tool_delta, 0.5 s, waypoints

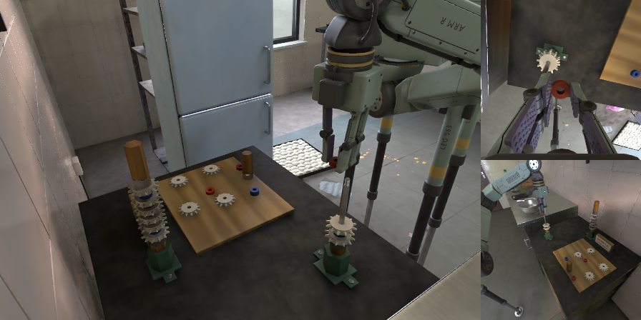R 148 273 460, 0 100 1, -69 -1 72, 23. Base. Camera 525, -3 51 86, 100 5 0

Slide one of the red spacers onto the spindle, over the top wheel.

R507472504501500494496 B501499500
